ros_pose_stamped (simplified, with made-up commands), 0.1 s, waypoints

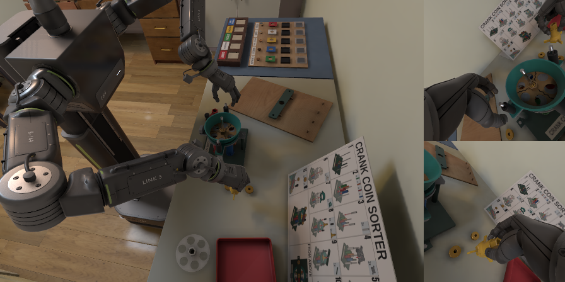R 577 -246 932, 0 1 -100, 97 26 0, 14, tips 12 25 104, 20 50 105, 5 53 105, -8 36 47, -19 35 43. L 510 29 993, 0 0 -100, -99 16 0, 44, tips 13 -11 104, 20 -67 106, 5 -67 105, -8 -34 56, -18 -33 50. Base. Camera 629 -543 1556, -19 57 -80, 98 19 -10
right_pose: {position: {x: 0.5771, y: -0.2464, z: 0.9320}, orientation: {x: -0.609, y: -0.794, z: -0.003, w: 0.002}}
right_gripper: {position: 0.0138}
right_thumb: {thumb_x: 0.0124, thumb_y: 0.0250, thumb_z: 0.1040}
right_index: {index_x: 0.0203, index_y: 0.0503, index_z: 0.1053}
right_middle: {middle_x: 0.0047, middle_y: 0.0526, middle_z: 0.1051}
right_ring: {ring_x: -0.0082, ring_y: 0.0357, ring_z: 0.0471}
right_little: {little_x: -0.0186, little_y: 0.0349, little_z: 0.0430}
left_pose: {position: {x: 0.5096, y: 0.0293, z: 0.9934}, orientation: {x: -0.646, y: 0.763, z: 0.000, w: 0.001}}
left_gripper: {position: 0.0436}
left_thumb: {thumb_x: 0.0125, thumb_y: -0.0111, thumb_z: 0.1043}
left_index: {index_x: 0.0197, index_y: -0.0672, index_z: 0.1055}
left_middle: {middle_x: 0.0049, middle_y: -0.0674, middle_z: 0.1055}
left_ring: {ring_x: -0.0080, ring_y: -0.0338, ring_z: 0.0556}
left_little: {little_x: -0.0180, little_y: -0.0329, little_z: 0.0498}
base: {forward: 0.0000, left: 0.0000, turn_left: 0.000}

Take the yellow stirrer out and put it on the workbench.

right_pose: {position: {x: 0.5869, y: -0.2748, z: 0.8932}, orientation: {x: -0.606, y: -0.795, z: -0.001, w: 0.001}}
right_gripper: {position: 0.0007}
right_thumb: {thumb_x: 0.0134, thumb_y: 0.0385, thumb_z: 0.1000}
right_index: {index_x: 0.0189, index_y: 0.0443, index_z: 0.1033}
right_middle: {middle_x: 0.0045, middle_y: 0.0443, middle_z: 0.1018}
right_ring: {ring_x: -0.0083, ring_y: 0.0359, ring_z: 0.0469}
right_little: {little_x: -0.0181, little_y: 0.0350, little_z: 0.0438}
left_pose: {position: {x: 0.5097, y: 0.0296, z: 0.9933}, orientation: {x: -0.645, y: 0.764, z: -0.001, w: 0.001}}
left_gripper: {position: 0.0438}
left_thumb: {thumb_x: 0.0126, thumb_y: -0.0116, thumb_z: 0.1043}
left_index: {index_x: 0.0197, index_y: -0.0674, index_z: 0.1055}
left_middle: {middle_x: 0.0059, middle_y: -0.0674, middle_z: 0.1054}
left_ring: {ring_x: -0.0080, ring_y: -0.0338, ring_z: 0.0549}
left_little: {little_x: -0.0179, little_y: -0.0329, little_z: 0.0498}
base: {forward: -0.0002, left: 0.0002, turn_left: 0.000}
